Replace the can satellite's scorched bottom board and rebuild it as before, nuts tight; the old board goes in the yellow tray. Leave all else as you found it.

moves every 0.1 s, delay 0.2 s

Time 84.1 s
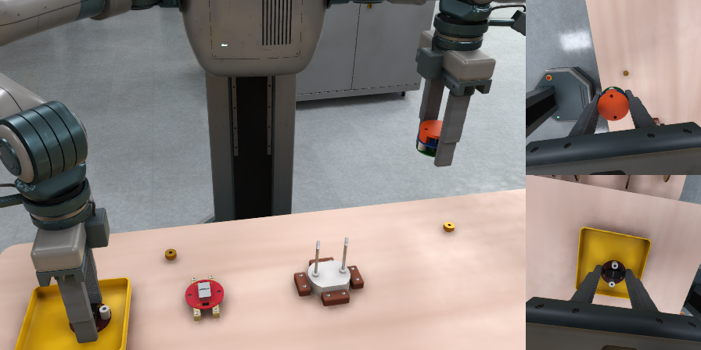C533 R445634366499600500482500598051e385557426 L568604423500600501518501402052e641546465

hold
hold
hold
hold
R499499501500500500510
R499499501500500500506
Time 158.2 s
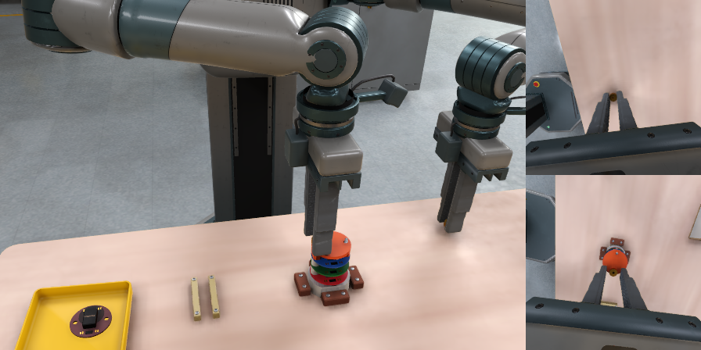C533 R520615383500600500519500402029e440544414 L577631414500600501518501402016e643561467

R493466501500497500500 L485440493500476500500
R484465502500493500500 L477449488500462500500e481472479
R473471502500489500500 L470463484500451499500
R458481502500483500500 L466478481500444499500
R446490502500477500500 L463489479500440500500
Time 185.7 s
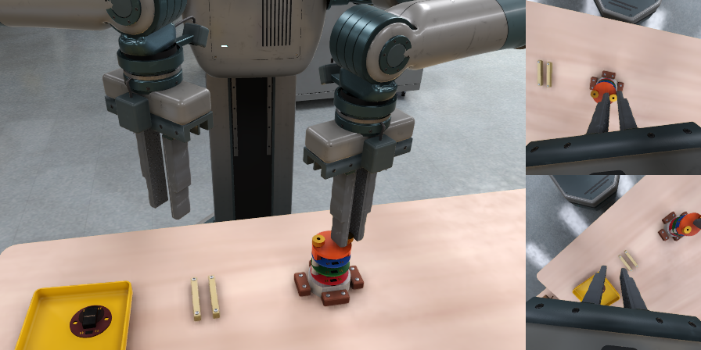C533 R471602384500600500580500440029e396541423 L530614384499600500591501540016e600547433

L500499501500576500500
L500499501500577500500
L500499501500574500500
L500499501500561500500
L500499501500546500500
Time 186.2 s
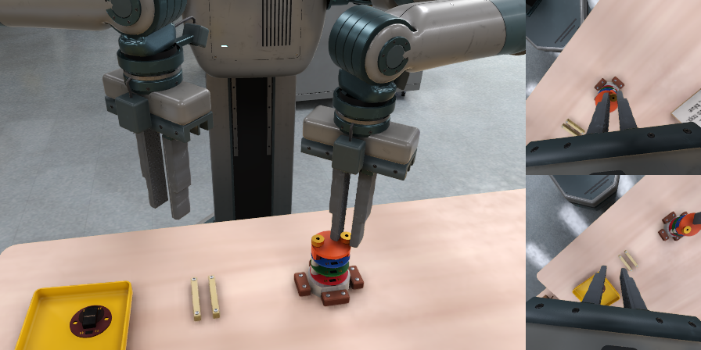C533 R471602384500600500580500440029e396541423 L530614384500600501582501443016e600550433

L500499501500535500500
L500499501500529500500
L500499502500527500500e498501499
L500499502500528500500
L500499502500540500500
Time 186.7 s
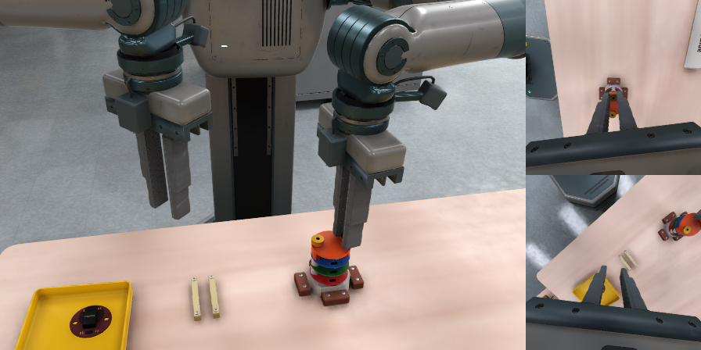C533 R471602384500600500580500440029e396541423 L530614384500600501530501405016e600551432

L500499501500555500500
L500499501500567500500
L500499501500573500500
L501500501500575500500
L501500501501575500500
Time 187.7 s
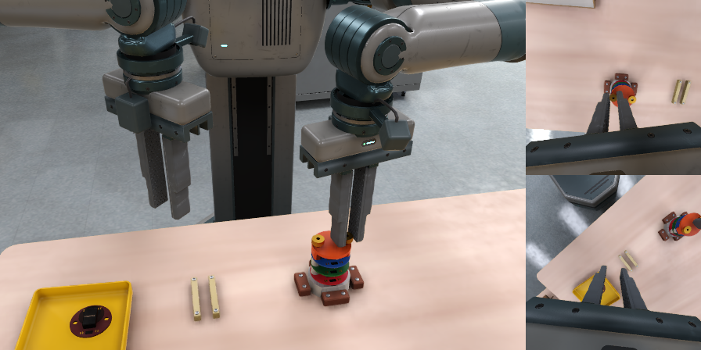C533 R471602384500600500580500440029e396541423 L530615384501600500404501471016e599552432

hold
hold
hold
hold
L501499500499514500500
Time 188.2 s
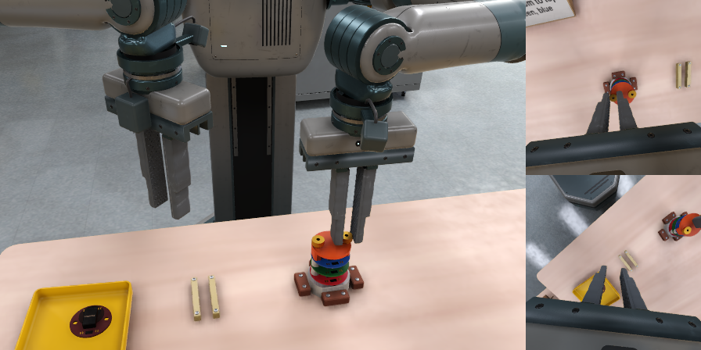C533 R471602384500600500580500440029e396541423 L530615384501600500402501482016e599553432

L501499500499532500500
L500499501500547500500
L500499501500550500500
L500499501500538500500
L500499501500523500500
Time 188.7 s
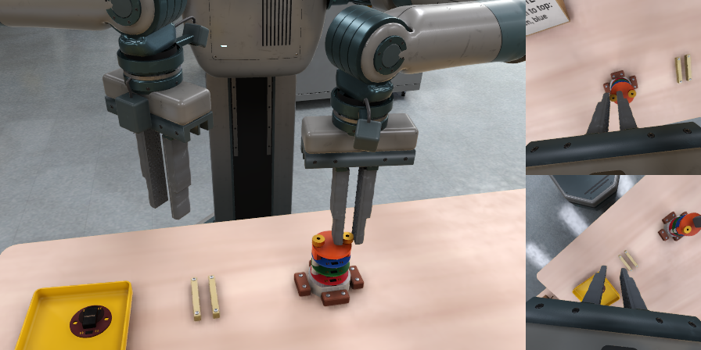C533 R471602384500600500580500440029e396541423 L530615384501600500400501501016e600553432

hold
hold
hold
hold
L500499501500501500516
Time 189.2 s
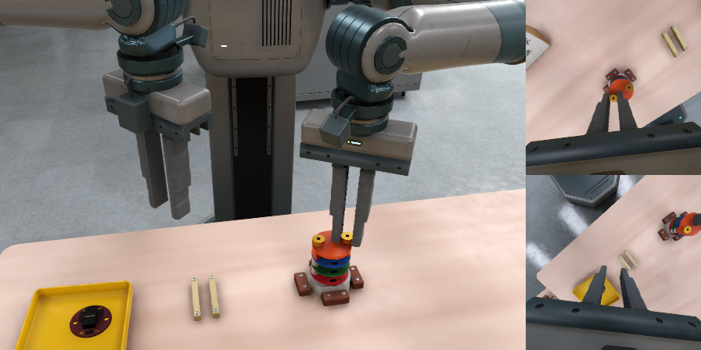C533 R471602384500600500580500440029e396541423 L530615384501600499406501534016e600553432

L500498501500501501500
L500492501
L500484502
L502470503500499500500
L506459506500497500500
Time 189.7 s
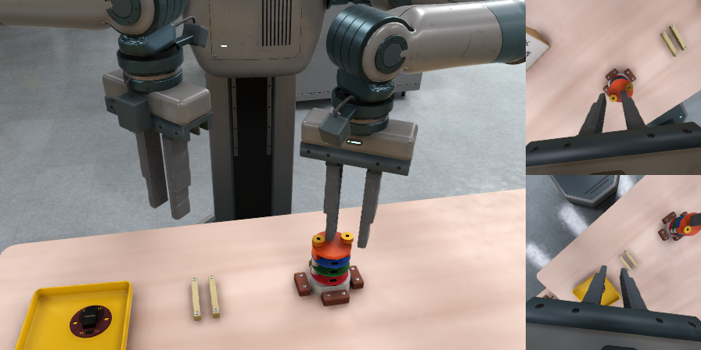C533 R471602384500600500580500440029e396541423 L530614384500600500406500535032e600553432

L516460515500493500500
L526467524500488500500
L536480533501484500500
L541489537501482500500e542493525
L536496533501484500500
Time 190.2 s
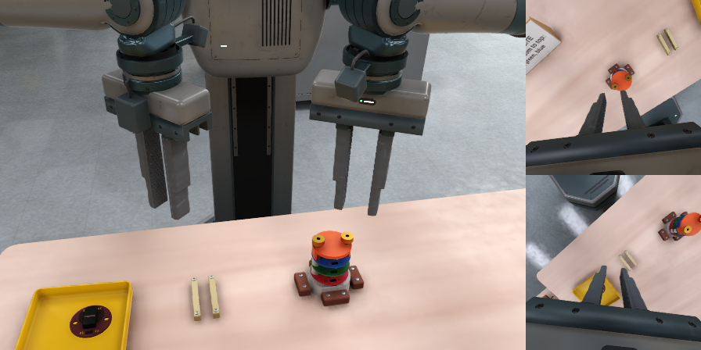C533 R471602384500600500580500440029e396541423 L533602387500600499404500529032e604547435

L527498525500488500500
L516499516500493500500
hold
hold
L500499502501499500500
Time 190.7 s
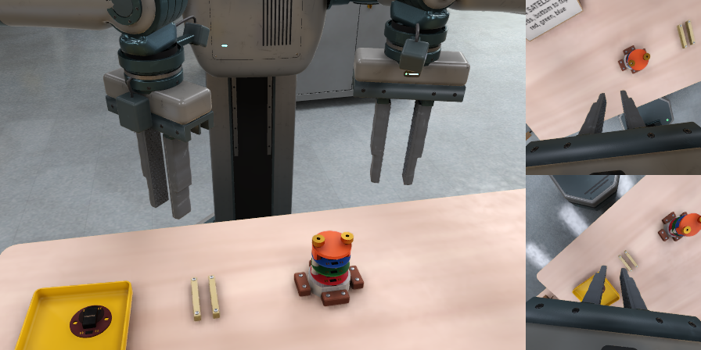C533 R472602384500600500580500440029e396541423 L546599398500600499401500511032e617545443

L500499501
hold
hold
hold
hold
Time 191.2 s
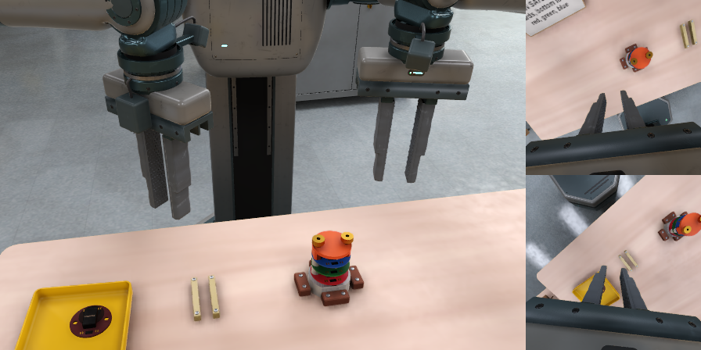C533 R472602384500600500580500440029e396541423 L547599399500600500400500509032e618545443

hold
hold
hold
hold
hold
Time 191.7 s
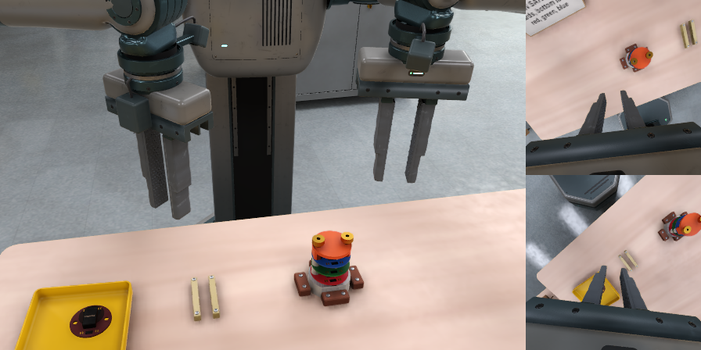C533 R472602384500600500580500440029e396541423 L547599399500600500400500509032e618545443

hold
hold
hold
hold
hold
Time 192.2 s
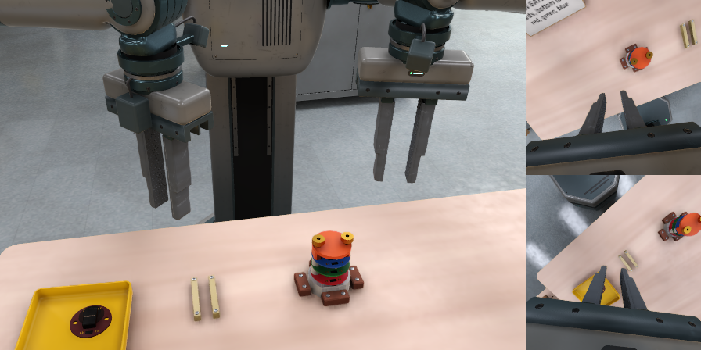C533 R472602384500600500580500440029e396541423 L547599399500600500400500509032e618545443

done
